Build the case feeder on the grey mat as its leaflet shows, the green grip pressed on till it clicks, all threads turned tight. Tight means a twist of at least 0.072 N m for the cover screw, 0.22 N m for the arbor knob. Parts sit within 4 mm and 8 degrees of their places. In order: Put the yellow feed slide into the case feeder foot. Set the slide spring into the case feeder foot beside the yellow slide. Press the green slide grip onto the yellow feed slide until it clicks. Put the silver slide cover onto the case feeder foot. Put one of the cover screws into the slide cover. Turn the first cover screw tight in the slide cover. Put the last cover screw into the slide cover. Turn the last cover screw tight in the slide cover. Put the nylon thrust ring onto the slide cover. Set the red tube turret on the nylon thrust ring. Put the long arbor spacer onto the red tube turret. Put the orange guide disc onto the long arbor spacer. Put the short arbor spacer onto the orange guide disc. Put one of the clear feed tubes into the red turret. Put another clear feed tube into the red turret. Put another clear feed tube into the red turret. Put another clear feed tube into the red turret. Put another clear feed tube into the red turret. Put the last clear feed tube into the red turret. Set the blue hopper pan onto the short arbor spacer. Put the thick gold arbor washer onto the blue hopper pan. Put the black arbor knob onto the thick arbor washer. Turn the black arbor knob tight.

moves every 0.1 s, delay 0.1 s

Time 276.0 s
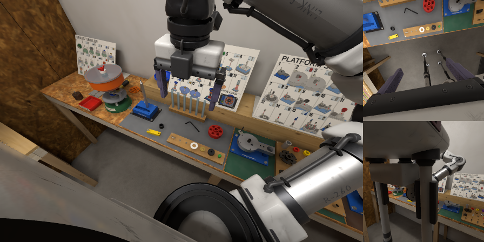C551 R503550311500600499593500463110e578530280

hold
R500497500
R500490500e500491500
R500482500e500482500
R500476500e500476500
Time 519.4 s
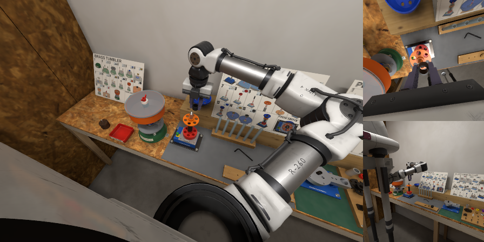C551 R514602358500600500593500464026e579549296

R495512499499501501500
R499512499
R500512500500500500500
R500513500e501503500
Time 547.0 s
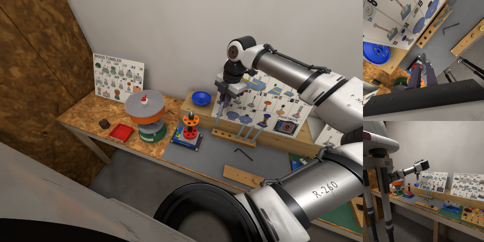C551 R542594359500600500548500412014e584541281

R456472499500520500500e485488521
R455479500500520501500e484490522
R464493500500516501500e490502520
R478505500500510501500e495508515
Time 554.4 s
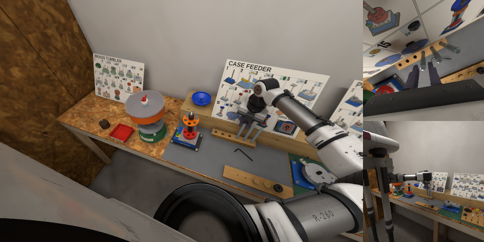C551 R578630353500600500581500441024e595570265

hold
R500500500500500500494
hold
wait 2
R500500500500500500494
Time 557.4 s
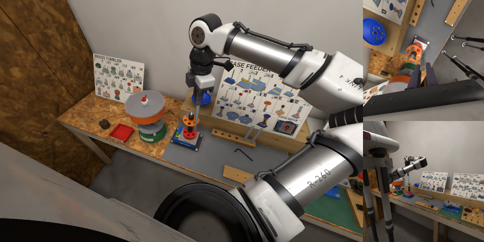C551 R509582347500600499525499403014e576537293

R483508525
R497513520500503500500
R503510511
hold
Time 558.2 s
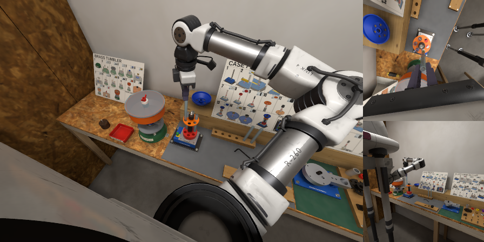C551 R503586356500600499515499401014e572539300

hold
R500502500500499500500
R501504499
hold
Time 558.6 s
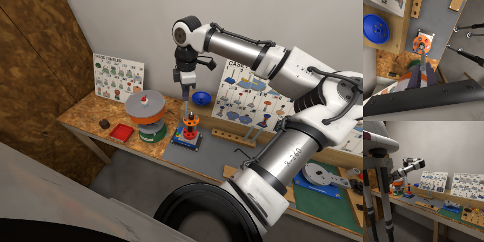C551 R504586356500600499516499401014e572540300

R500502500
R500506500
R500510500
R500508500
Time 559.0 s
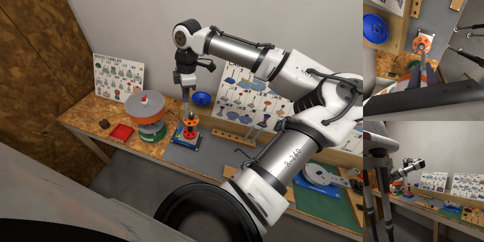C551 R504588356500600499516499401014e573540300

hold
hold
hold
R500511500
R500522501
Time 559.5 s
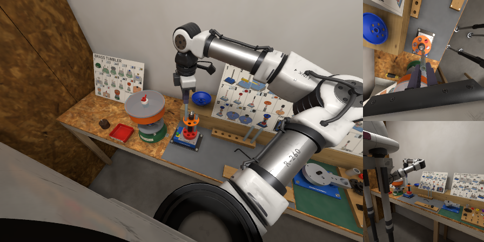C551 R504590356500600499516499401014e573541300

R500532501e505512501
R500536501e505513501
R500536500e504514502
R500533500
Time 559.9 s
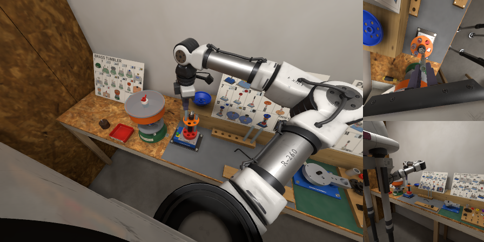C551 R504603356500600499516499401014e575548301

R500525500
R500517500
R500512500
R500510500
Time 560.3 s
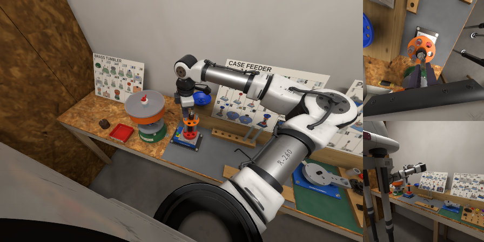C551 R504613356500600499516499401014e575552302

R500506500
hold
R500500500
hold
R500501500
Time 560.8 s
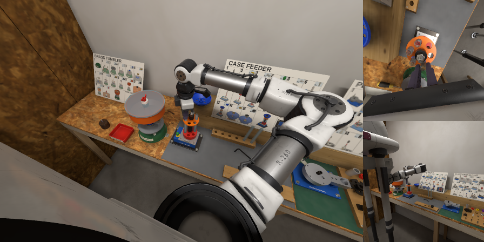C551 R504615356500600499516499401014e575553303

R500506500
R500511500500500500510
R500509500500500500507
hold
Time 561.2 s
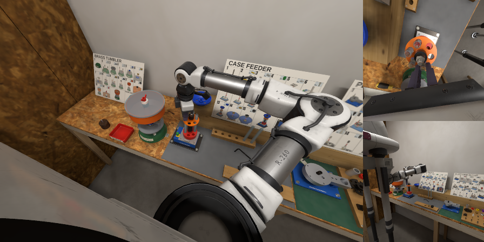C551 R504617356500600499516499401014e576554303

hold
hold
hold
hold
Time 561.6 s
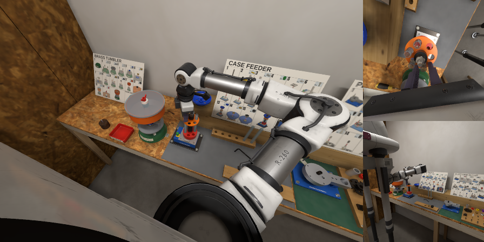C551 R504618356500600499516499401024e576554303

hold
hold
hold
R500488500
R501475500e499486496
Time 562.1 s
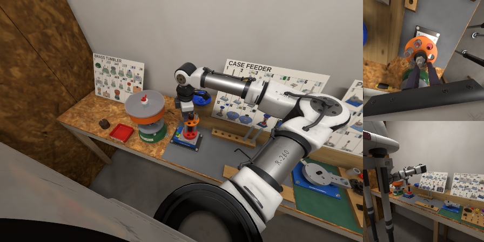C551 R504618356500600499516499401021e576554303

R502466500501499500500e499482494
R507466499500497500503e501485492
R522470498500492500500e509491483
R538475497500487500500e517497474
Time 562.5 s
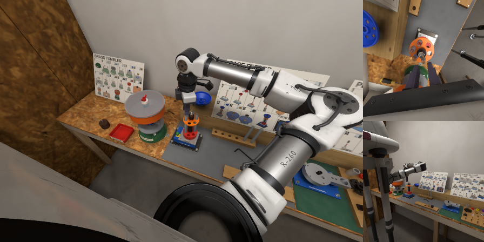C551 R506604356500600499519500402023e576549301

R550482496500483500500e521503468
R554489495499481500500e522510467
R556501495499480500500e521515467
R556510495500480500500e519518468
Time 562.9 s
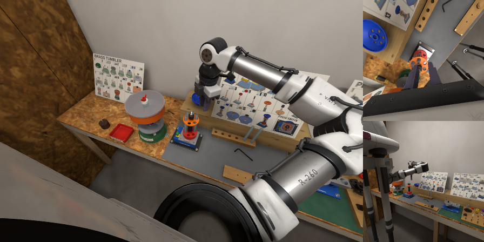C551 R529598354499600499546500411024e586551285

R555518496500480499500e517519469
R554521495500480499500e514520472
R554522495500481499500e512520473
R554521495500481499500e510519474
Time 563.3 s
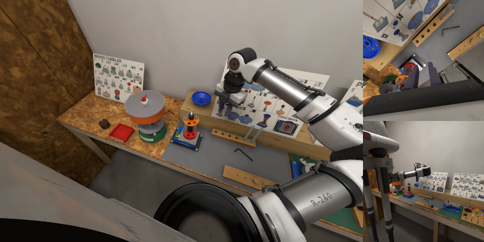C551 R549605352499600500567500425024e591558276

R553522495500481499500e508517476
R553522496500481500500e506516480
R553521496500481500500e505515481
R552521495500481499500e504514482
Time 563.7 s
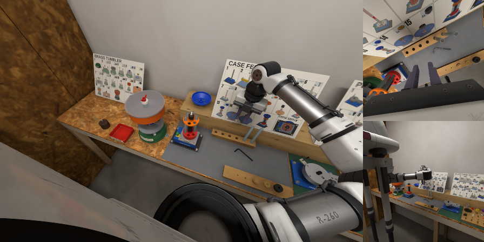C551 R571614350499600500584501446024e594565266

R543517496500484499500e502509489
R531513497500488499500
R517507499
hold
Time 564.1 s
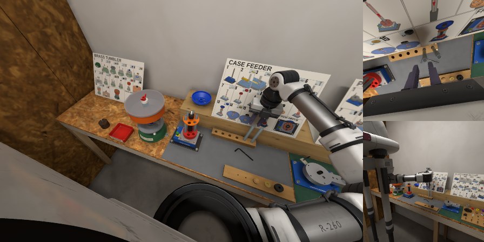C551 R587620349500600500593500464024e595569260

hold
hold
hold
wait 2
R500507500500499500500
